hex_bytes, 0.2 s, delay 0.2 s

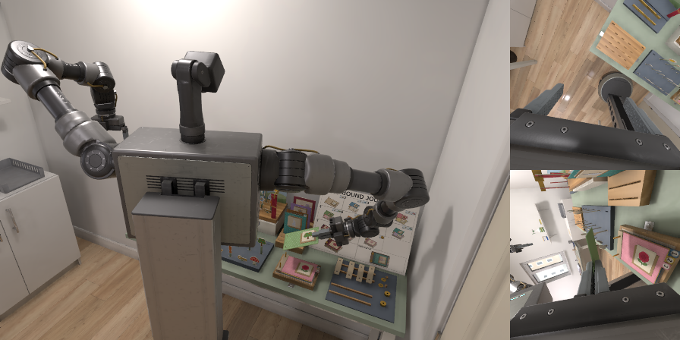R 268 817 1045, -90 40 18, 40 92 -3, 3. L -557 505 1193, 0 100 0, 100 0 -8, 110. Base. Camera 1797, 1 45 89, 100 -3 0

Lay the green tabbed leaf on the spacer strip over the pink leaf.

7099658508EF8EB878FFF800800800800800800000800800800
